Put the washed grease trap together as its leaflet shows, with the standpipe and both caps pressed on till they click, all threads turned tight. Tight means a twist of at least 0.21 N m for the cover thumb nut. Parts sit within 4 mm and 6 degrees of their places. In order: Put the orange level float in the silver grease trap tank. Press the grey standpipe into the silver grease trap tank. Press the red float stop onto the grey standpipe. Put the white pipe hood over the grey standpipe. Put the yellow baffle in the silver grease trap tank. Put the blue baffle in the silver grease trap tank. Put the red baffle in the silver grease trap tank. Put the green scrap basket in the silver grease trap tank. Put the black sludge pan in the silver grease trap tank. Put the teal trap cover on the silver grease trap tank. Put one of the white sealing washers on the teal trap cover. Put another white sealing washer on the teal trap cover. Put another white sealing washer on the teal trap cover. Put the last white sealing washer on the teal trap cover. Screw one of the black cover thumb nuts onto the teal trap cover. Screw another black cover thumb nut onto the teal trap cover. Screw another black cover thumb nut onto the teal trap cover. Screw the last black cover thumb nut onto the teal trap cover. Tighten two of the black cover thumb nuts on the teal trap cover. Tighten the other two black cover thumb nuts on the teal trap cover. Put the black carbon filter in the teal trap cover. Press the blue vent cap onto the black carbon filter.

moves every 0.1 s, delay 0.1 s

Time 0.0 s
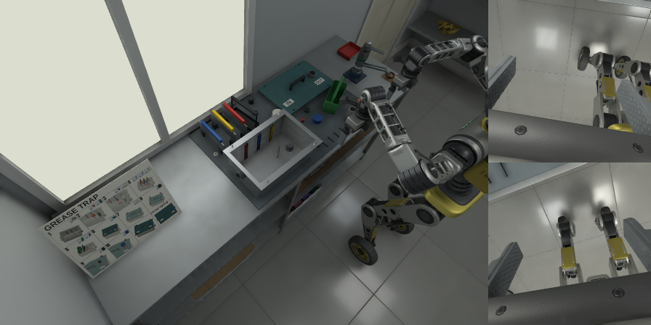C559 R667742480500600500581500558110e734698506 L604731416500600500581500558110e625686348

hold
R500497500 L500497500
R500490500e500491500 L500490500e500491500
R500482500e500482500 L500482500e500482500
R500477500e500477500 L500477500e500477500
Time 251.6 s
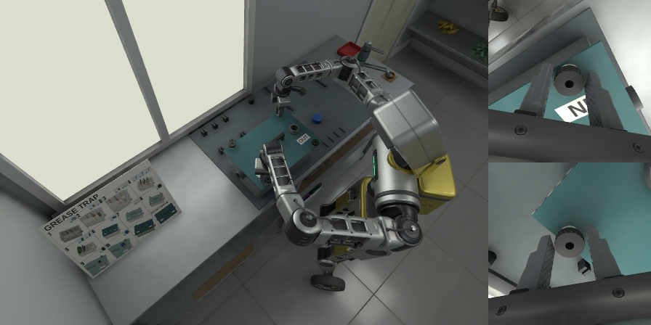C559 R540762471500600500515500401036e608715493 L524762383500600500400500506035e540696314

L500500500
R500500500500504500485 L500500500500504500485
R500500500500523500500 L500500500500523500500
R500500500500544500500 L500500500500544500500
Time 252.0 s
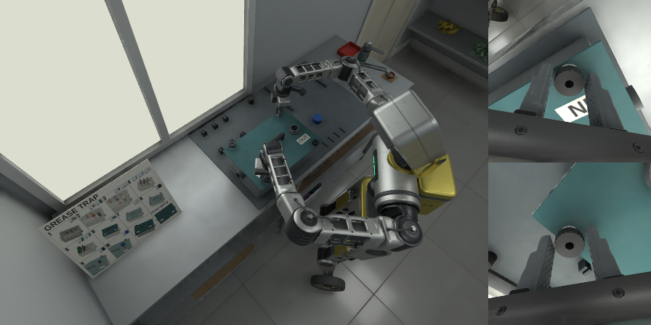C559 R540762471500600500512500401028e608715493 L524762383500600500400500508028e540696314

R500500500500554500500 L500500500500554500500
R500500500500555500500e501498500 L500500500500556500500e500502499
R500500500500555500490 L500500500500556500490
R500500500500556500500 L500500500500556500500
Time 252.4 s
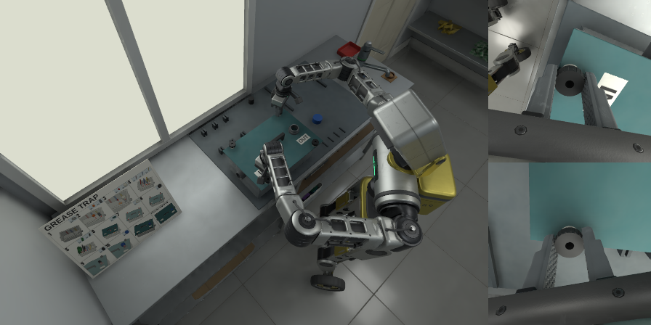C559 R540762471500600500444500417028e608715493 L524762383500600500431500572027e540698313

R500500500500556500500 L500500500500556500500
R500500500500556500500 L500500500501556500500e500502498
R500500500500556500500 L500500500500556500500
R500500500500556500500e500499500 L500500500500556500500
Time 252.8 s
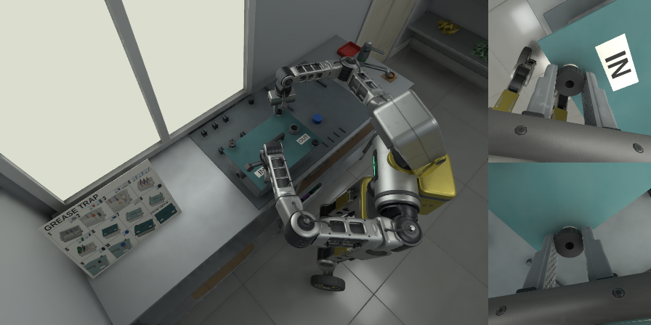C559 R540762471500600500401500486027e608716493 L524762383500600500507500600027e540700313

R500500500500556500500 L500500500500556500500
R500500500500556500500 L500500500500556500500
R500500500500556500500 L500500500500555500500
R500500500500556500500 L500500500500555500500e500502499
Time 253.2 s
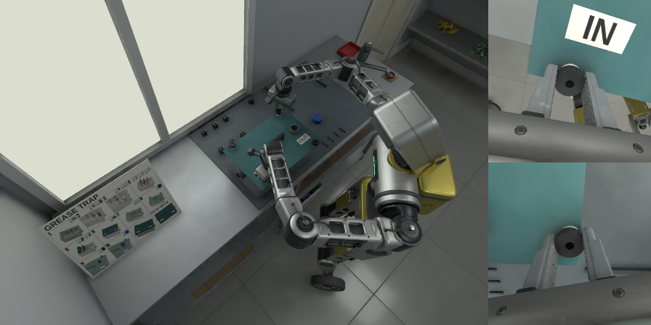C559 R540762471500600500423500564027e608716493 L524762383500600500579500562027e540702313

R500500500500556500500e499497500 L500500500500556500500
R500500500500556500500 L500500500500556500500
R500500500500556500500 L500500500500556500500
R500500500500555500500 L500500500500556500500e500501500
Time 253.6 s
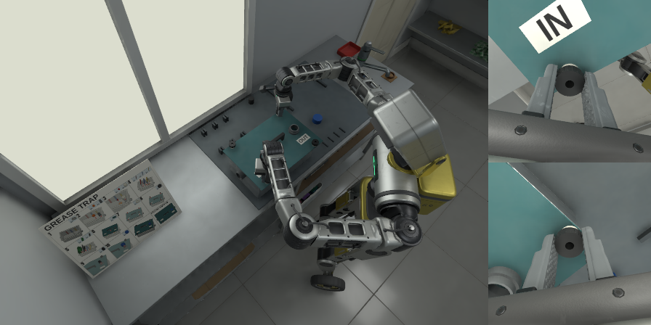C559 R540762471500600500496500600027e608716493 L524762383500600500599500484027e539703312

R500500500500555500500 L500500500500556500500
R500500500500556500500 L500500500500556500500
R500500500500556500500 L500500500500556500500
R500500500500556500500e501498500 L500500500500556500500e500500502
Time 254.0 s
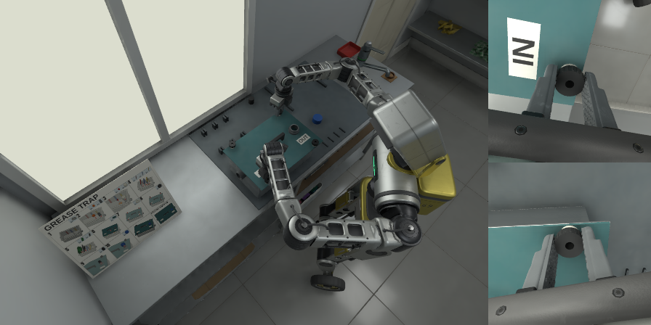C559 R540762471500600500571500571027e608717493 L524762383500600500555500416027e539704312

R500500500500556500500 L500500500500556500500
R500500500500556500500 L500500500500556500500
R500500500500556500500 L500500500500556500500
R500500500500556500500 L500500500500556500500e500501500
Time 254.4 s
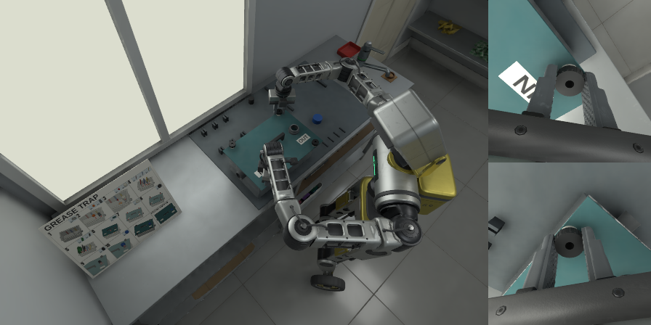C559 R540762471500600500600500496027e608717493 L524762383500600500475500403027e539705312

R500500500500556500500 L500500500500556500500
R500500500500548500510 L500500500500548500510
R500500500500510500509e501497501 L500500500500510500509e500498500
R500500500500470500500 L500500500500468500500
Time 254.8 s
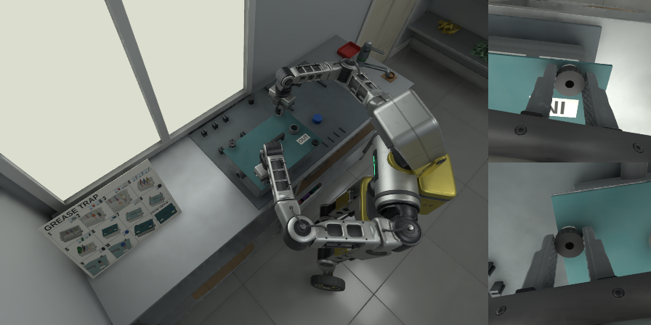C559 R540762471500600500567500426037e608718493 L524762383500600500414500450037e539706312

R500500500500450500500 L500500500500448500500
R500500500500446500500 L500500500500444500500
R500500500500446500500 L500500500500444500500e500496501
R501500500500446500500 L500500500500444500500
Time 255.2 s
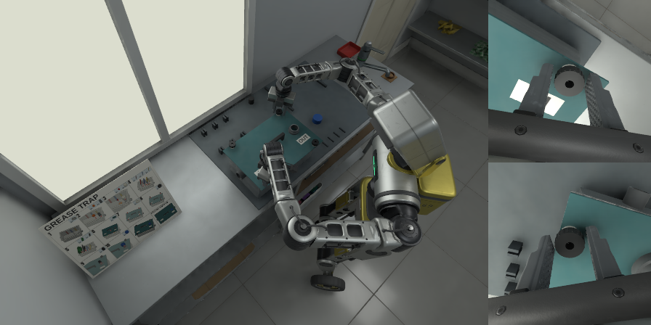C559 R540762471500600500597500476036e608717493 L524762383500600500459500409036e539706312

R501500500500446500500 L500500500500445500500
R500500500500446500500 L500501500500445500500e500497502
R499500500500446500500 L500500500500444500500
R500500500500446500500e499497500 L500499500500444500500
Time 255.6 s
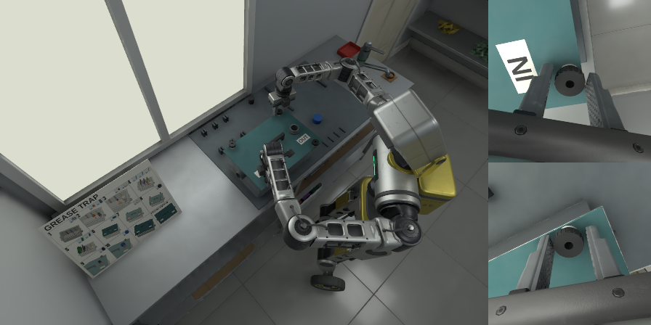C559 R540762471500600500584500554036e608717493 L524762383500600500539500408036e539704312

R500500500500446500500 L500499500500444500500
R500500500500446500500 L500500500500444500500e500498501
R500501500500446500500 L500500500500445500500
R500500500500446500500 L500500500500445500500e500496502
